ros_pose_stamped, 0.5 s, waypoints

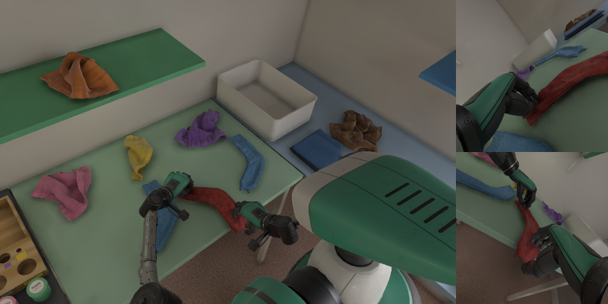R 392 -68 20, 28 -1 -96, 96 -5 28, 54, tips 15 14 124, 21 81 125, 4 83 125, -12 80 122, -28 82 109. L 619 -10 18, 18 -47 -86, -33 80 -51, 0, tips 15 -42 123, 21 -55 126, 4 -53 125, -13 -49 122, -27 -51 109. Base. Camera 12 437 1015, 48 -50 -72, -65 -76 9
right_pose: {position: {x: 0.3920, y: -0.0678, z: 0.0203}, orientation: {x: 0.719, y: 0.680, z: 0.100, w: 0.102}}
right_gripper: {position: 0.0536}
right_thumb: {thumb_x: 0.0151, thumb_y: 0.0137, thumb_z: 0.1244}
right_index: {index_x: 0.0208, index_y: 0.0812, index_z: 0.1251}
right_middle: {middle_x: 0.0041, middle_y: 0.0834, middle_z: 0.1253}
right_ring: {ring_x: -0.0123, ring_y: 0.0798, ring_z: 0.1219}
right_little: {little_x: -0.0277, little_y: 0.0817, little_z: 0.1093}
left_pose: {position: {x: 0.6194, y: -0.0102, z: 0.0182}, orientation: {x: -0.186, y: 0.947, z: -0.258, w: 0.045}}
left_gripper: {position: 0.0000}
left_thumb: {thumb_x: 0.0148, thumb_y: -0.0419, thumb_z: 0.1231}
left_index: {index_x: 0.0207, index_y: -0.0547, index_z: 0.1256}
left_middle: {middle_x: 0.0040, middle_y: -0.0531, middle_z: 0.1249}
left_ring: {ring_x: -0.0126, ring_y: -0.0488, ring_z: 0.1219}
left_little: {little_x: -0.0272, little_y: -0.0509, little_z: 0.1090}
base: {forward: 0.0000, left: 0.0000, turn_left: 0.000}

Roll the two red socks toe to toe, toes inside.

right_pose: {position: {x: 0.3889, y: -0.0638, z: 0.0122}, orientation: {x: 0.696, y: 0.659, z: 0.197, w: 0.209}}
right_gripper: {position: 0.0471}
right_thumb: {thumb_x: 0.0152, thumb_y: 0.0163, thumb_z: 0.1244}
right_index: {index_x: 0.0208, index_y: 0.0780, index_z: 0.1251}
right_middle: {middle_x: 0.0041, middle_y: 0.0809, middle_z: 0.1253}
right_ring: {ring_x: -0.0123, ring_y: 0.0792, ring_z: 0.1214}
right_little: {little_x: -0.0277, little_y: 0.0816, little_z: 0.1093}
left_pose: {position: {x: 0.6189, y: -0.0104, z: 0.0158}, orientation: {x: -0.186, y: 0.947, z: -0.257, w: 0.045}}
left_thumb: {thumb_x: 0.0153, thumb_y: -0.0389, thumb_z: 0.1238}
left_index: {index_x: 0.0211, index_y: -0.0542, index_z: 0.1252}
left_middle: {middle_x: 0.0040, middle_y: -0.0532, middle_z: 0.1242}
left_ring: {ring_x: -0.0126, ring_y: -0.0487, ring_z: 0.1219}
left_little: {little_x: -0.0280, little_y: -0.0523, little_z: 0.1090}
base: {forward: -0.0003, left: 0.0002, turn_left: 0.000}
